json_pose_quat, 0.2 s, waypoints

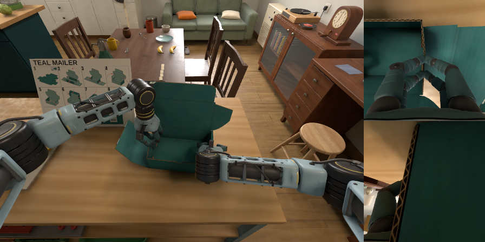R 494 -116 36, 69 -22 -69, 22 97 -10, 37, tips 19 -25 131, 19 28 131, -19 24 131, -19 -25 131. L 510 122 75, -5 0 -100, 12 99 -1, 0, tips 17 6 130, 19 -3 129, -19 -6 129, -19 4 130. Base. Head 0 47. Camera 125 3 595, 69 0 -73, 0 -100 0
{"right": {"position": [0.494, -0.116, 0.036], "rotation": [0.385, 0.082, 0.915, -0.089], "gripper": 0.037, "thumb": [0.019, -0.025, 0.131], "index": [0.019, 0.028, 0.131], "middle": [-0.019, 0.024, 0.131], "ring": [-0.019, -0.025, 0.131]}, "left": {"position": [0.510, 0.122, 0.075], "rotation": [0.026, -0.060, -0.998, 0.003], "gripper": 0.000, "thumb": [0.017, 0.006, 0.130], "index": [0.019, -0.003, 0.129], "middle": [-0.019, -0.006, 0.129], "ring": [-0.019, 0.004, 0.130]}, "base": [0.000, 0.000, 0.000], "head": [0.002, 0.819]}

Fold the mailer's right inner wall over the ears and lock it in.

{"right": {"position": [0.499, -0.122, 0.023], "rotation": [0.417, 0.078, 0.901, -0.094], "thumb": [0.019, -0.024, 0.131], "index": [0.019, 0.028, 0.132], "middle": [-0.019, 0.025, 0.131]}, "left": {"position": [0.509, 0.123, 0.061], "rotation": [0.034, -0.059, -0.998, 0.000], "thumb": [0.019, 0.003, 0.129], "index": [0.019, 0.002, 0.127], "middle": [-0.019, 0.000, 0.127], "ring": [-0.019, -0.002, 0.128]}}
